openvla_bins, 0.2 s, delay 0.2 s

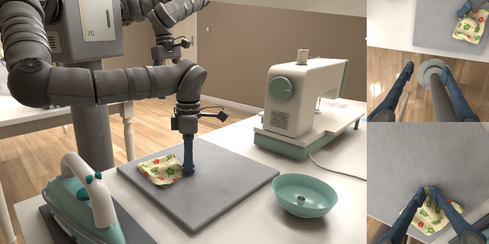R 14 126 697, 1 95 32, -1 32 -95, 12. L -42 -104 875, 12 97 21, -77 22 -59, 70. Camera 386, -1 -94 -34

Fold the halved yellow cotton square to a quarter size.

129 114 122 128 128 128 103 128 128 128 128 128 128 144
